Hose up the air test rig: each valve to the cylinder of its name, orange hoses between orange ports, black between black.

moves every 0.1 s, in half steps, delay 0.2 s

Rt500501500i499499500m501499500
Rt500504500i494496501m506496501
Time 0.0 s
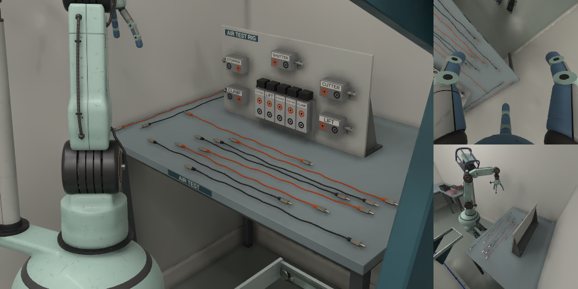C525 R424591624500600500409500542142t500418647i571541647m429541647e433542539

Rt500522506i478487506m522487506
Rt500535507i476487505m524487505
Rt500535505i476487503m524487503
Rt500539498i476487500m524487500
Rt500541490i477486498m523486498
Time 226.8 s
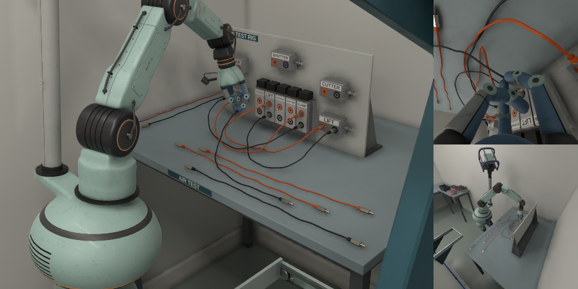C525 R512671685520597488572493569014t500527600i509501643m491501643e464570624

R520526514
R513518510
R507508504
hold
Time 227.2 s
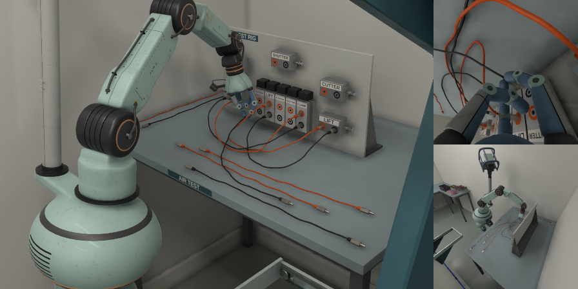C525 R517677688520597489572493569014t500527599i509501643m491501643e468576627

hold
hold
R507496504500502503500t500501503
R514492508499504504500t500501502
R514494508t500500499
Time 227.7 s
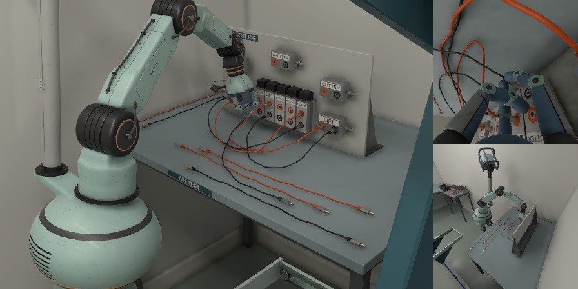C525 R517677689520597489572493569014t500527600i509501643m491501643e468577628

R510500504
R508504500
R508506500
R508506500500502500500
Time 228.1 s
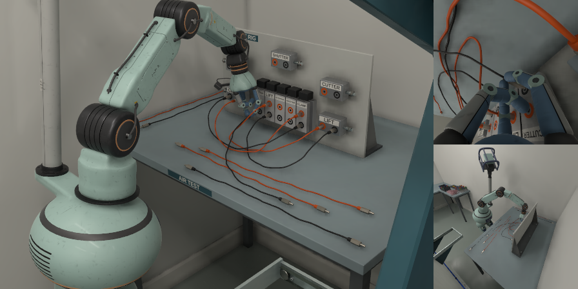C525 R520677690518598488573495568014t500527599i509501643m491501643e470579629

R508504500
R507502501
R507500504
R506500506501498499500
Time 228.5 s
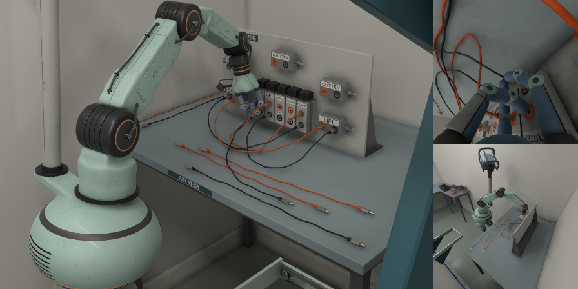C525 R522678690518598488573495568014t500527599i509500643m491501643e471581629

R503498506504498496500
R503496506507498493500
R502494507511496488500
R500492506511496486500
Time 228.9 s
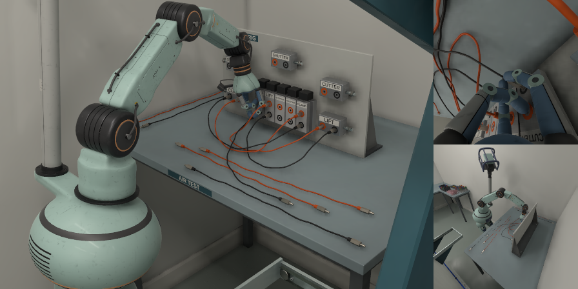C525 R522677691520597490573492568014t500527599i509499642m491499642e470580629

R499492504511496486500
R502492504512496487500
R502492504511496488500
R502494504507498493500
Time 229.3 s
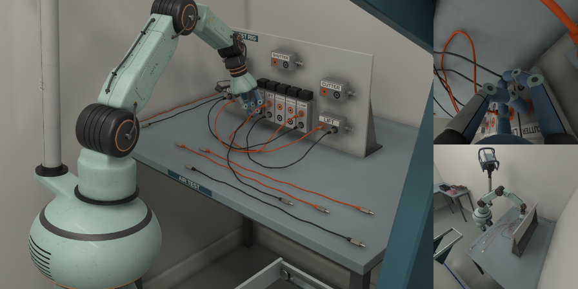C525 R522676691530595498569480569015t500527599i509498642m491498642e467574626

hold
hold
hold
R504498504507498493500
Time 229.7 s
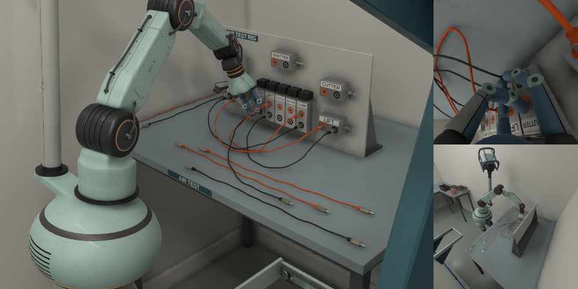C525 R522676691533594502568475569015t500527599i509497642m491497642e466572625

R504498504512496487500
R503500506515494484500
R504500507515494484500
R507500507511496488500
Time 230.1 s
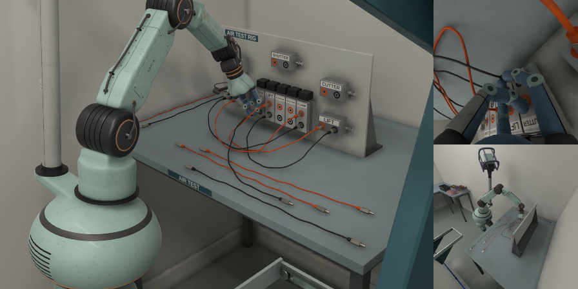C525 R523676691539592507565467568015t500527599i509496642m491497642e465569623

R510498510508496491500
R510496512507498493500
R509498511506498494500t500501502
R509496511t500501503
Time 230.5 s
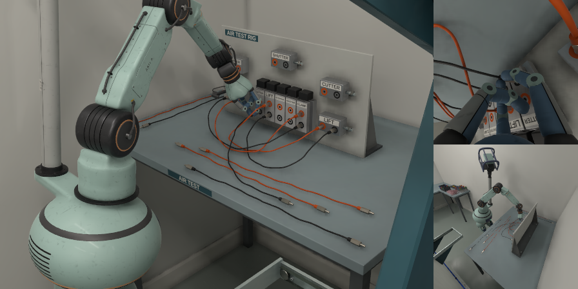C525 R523676692546588515560457568017t500527599i509494641m491495641e464568622

Ri489506497m513507496
Rt500500499i489507497
Rm510507498
R506498508
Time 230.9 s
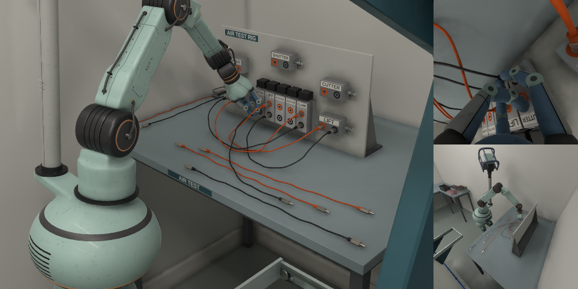C525 R524676693547587516559456567019t500528602i509492640m491493640e464568622

R502498504500500500500
R500500500499500501500
R497500497500500503500
R494498494499502504500
R493498493497502503500
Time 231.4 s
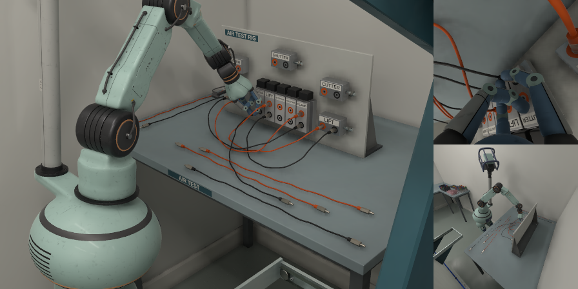C525 R523676692546588515560457568017t500528600i509495641m491495641e464568621

R490500493497500503500
hold
hold
hold
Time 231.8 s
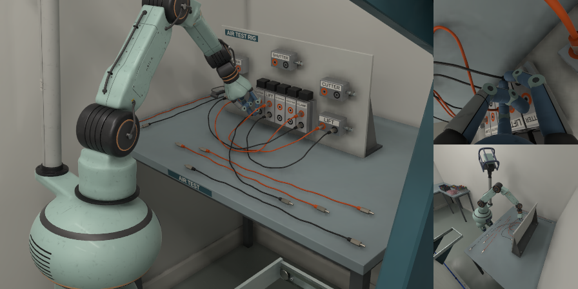C525 R522676691544589514561459568015t500528600i509501643m491501643e463567621

Rt500500499i507504499m493504499
hold
Rt500500501i507504499m493504499
Ri507505501m493505501
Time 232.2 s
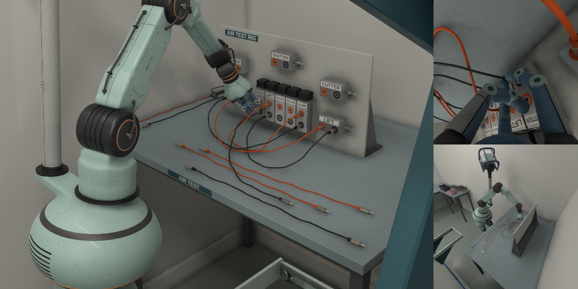C525 R521676691544589514561460568020t500528599i512504642m488504642e463567621

Rt500500502i502503503m498503503
Rt500500502i499502503m501502503
hold
Ri498500502m502500502
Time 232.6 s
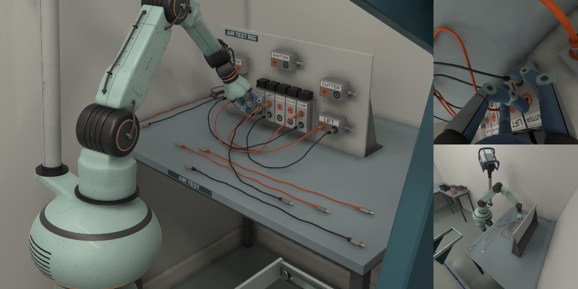C525 R521676691544589514561460568028t500528601i517508645m483508645e463567621

hold
hold
hold
R497504494501498499500
R493506490503496497500
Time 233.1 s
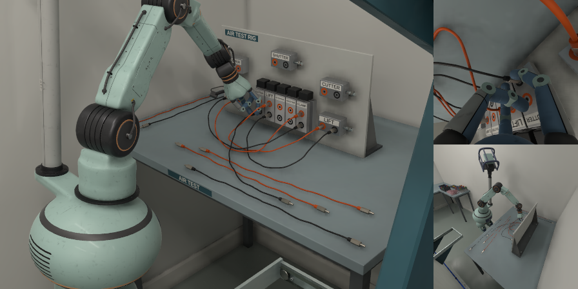C525 R521676691544589514561460568026t500528602i516508646m484508647e463567621

R493506490503496497500
R491506492501496499500
R494504494
hold
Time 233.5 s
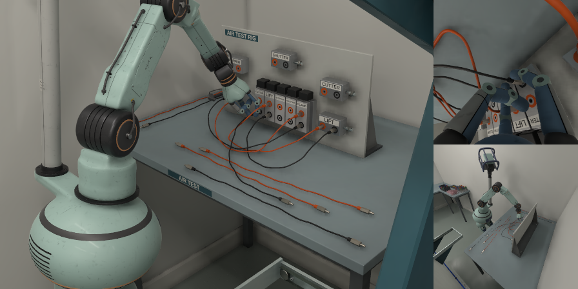C525 R520677689545588516558457569026t500528602i516508646m484508647e462565619

hold
hold
Ri487493494m513493494
Ri486493493m514493493
Ri487493493m513493493
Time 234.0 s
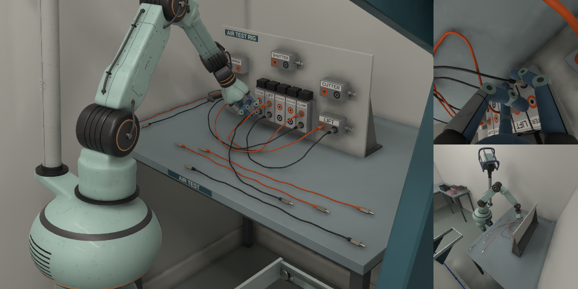C525 R520677688545588516558457569026t500528602i515508646m485508647e462565619

Ri487494492m513494492
Ri486494490m514494490
Ri486495491m514494491
Rt500500498
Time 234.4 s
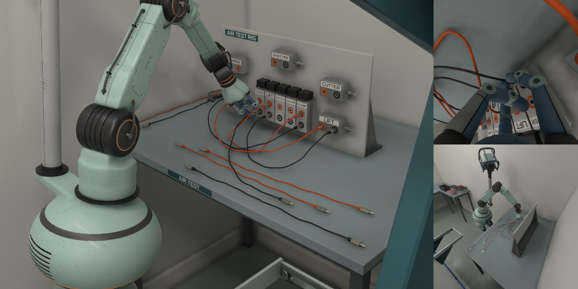C525 R520677688545588517558457569014t500528602i508503643m492503643e462565619

Rt500500497i486495491m514495491
hold
hold
Ri486494491m514494491
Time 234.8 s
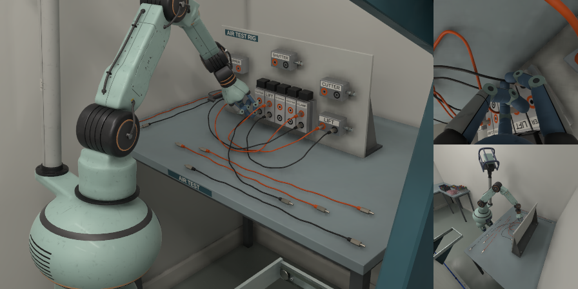C525 R520677689545588517558457569013t500528599i508502642m492502642e463565619

Rt500500501
R499500499t500500502
R501498501
R504496504t500500502
R507496507
R510498510t500500498
